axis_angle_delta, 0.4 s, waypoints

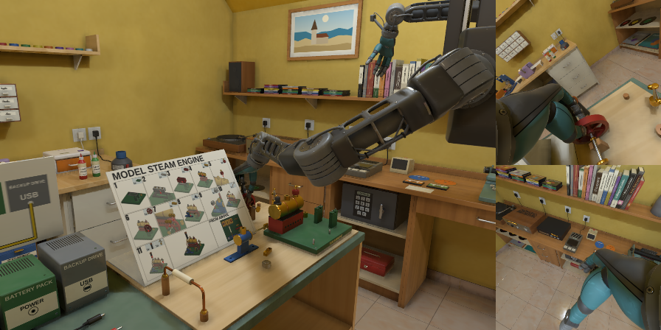R 492 -417 560, 36 33 -87, 4 -94 -34, 96, tips 15 -12 123, 21 106 124, 4 106 125, -13 107 122. L 668 205 104, 0 1 -100, -100 2 0, 8, tips 15 -33 124, 23 -56 125, 5 -57 125, -10 -41 57. Base. Camera -122 1103 503, 64 -73 -24, -75 -66 1

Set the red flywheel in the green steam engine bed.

right position: 0.0 0.0 0.0
left position: 0.0 0.0 0.8; rotation: -0.16 -0.55 -0.82 0.3; gripper: 0.0; thumb: 0.3 -2.7 -1.2; index: -0.3 1.4 -0.6; middle: 0.0 1.1 -0.7; ring: 0.0 0.0 0.0
base: 0.0 0.0 0.0
